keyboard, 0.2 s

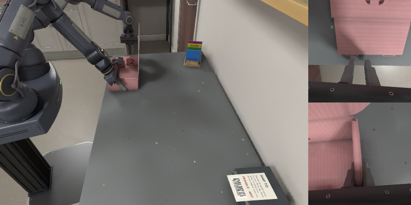R -178 610 819, 49 87 4, 6 1 -100, 10. L -182 603 1211, -3 100 -1, -100 -3 0, 20. Base. Camera 629, -2 66 75, 100 3 0

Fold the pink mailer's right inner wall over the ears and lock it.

R> x3 L> d3 f7 w1
